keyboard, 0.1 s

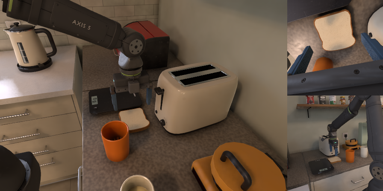R -38 388 476, 0 100 0, 96 0 28, 110. Camera 471, 0 59 80, 100 -1 0

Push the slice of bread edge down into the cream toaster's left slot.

> f6
